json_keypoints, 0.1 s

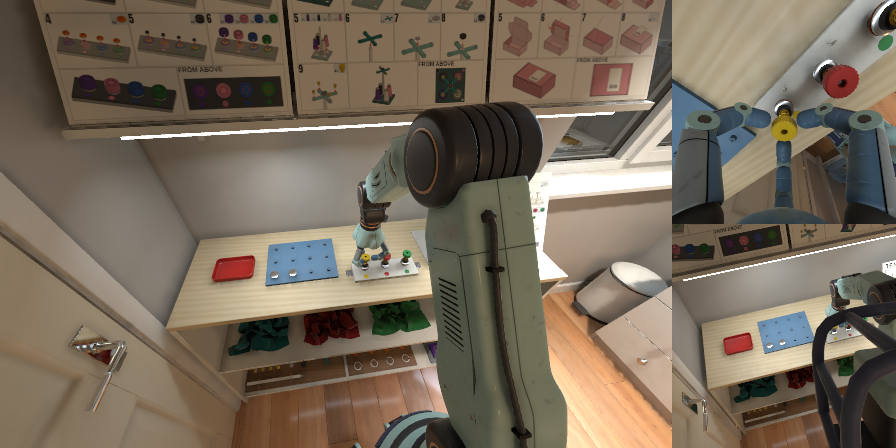R 458 -122 68, 0 0 -100, -100 4 0, 32, tips 0 -24 133, 21 12 132, -21 12 133. Base. Head -25 42. Camera 48 175 666, 67 -31 -67, -42 -91 0
{"arm": {"points": [457.8, -122.0, 187.7, 483.9, -122.9, 67.7, 431.7, -120.6, 67.7], "thumb": [0.0, -24.5, 132.6], "index": [20.7, 11.7, 132.4], "middle": [-21.1, 12.0, 132.7]}, "base": [0.0, 0.0, 0.000], "head": [-0.435, 0.732]}

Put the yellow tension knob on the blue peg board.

{"arm": {"points": [457.5, -121.8, 187.8, 483.4, -123.6, 67.8, 431.6, -119.8, 67.8], "thumb": [0.0, -23.6, 131.9], "index": [20.8, 11.8, 132.4], "middle": [-20.3, 12.2, 132.4]}, "base": [0.0, -0.1, 0.000]}
